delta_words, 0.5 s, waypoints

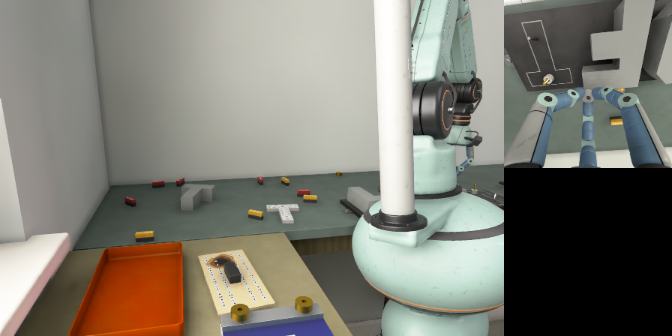R 630 295 1087, -1 100 1, -91 -1 42, 12, tips 0 -14 146, 13 7 146, -12 7 146. Base. Camera 381, 0 25 97, 100 0 0

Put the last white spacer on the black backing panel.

R right 88 down 14 near 63 tipaway 0 close 12t500508496i491495496m507495496 B500500500
